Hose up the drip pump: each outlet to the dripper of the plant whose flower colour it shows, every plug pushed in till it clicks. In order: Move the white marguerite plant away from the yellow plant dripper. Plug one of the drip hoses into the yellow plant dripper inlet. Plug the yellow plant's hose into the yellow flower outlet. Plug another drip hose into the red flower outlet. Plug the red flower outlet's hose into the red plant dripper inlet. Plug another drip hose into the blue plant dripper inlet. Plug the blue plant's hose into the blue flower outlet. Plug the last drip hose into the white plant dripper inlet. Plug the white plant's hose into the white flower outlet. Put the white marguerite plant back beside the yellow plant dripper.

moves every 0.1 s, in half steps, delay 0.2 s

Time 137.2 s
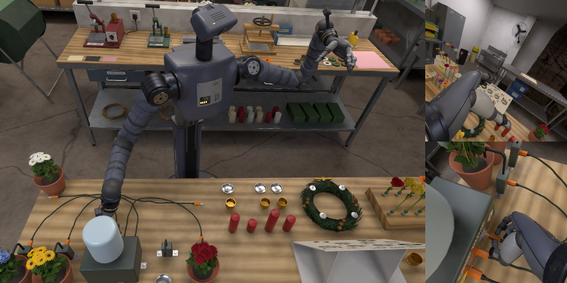C545 R420769375546579459412547491004t516533607i518558609m506545562r490543556l478541551e411739475 L623629493455540420419520556096t515512623i521394624m504394625r487393622l472396602e626694565

R508496480t504520488i504479485
R510496480t504522486i505477482
R510494480t505524484i506475480
R512492480t506526483i506473477
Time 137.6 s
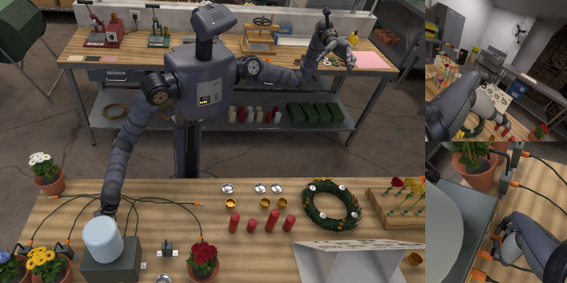C545 R420769372546579460412547492003t514534606i518559609m506545562r490543556l478541551e412739472 L623629493455540420419520556096t515512623i521394624m504394625r487393622l472396602e626694565

R514492480t507525484 L504502498
R514490478t508525483i506473478
R516490478i507472478
R516490478
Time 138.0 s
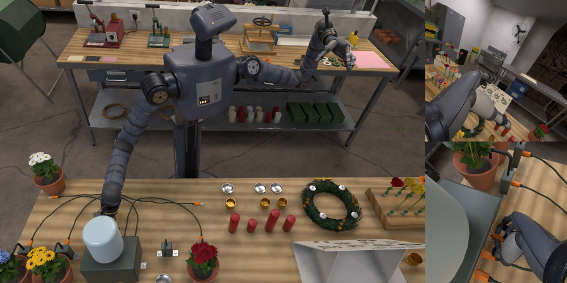C545 R421769371545580460412547492002t512536605i518560610m506545562r490543556l478541551e412739470 L622629494455540420419520556096t515512623i521394624m504394625r487393622l472396602e626694565

R516490478
R516490478
R516490482
hold
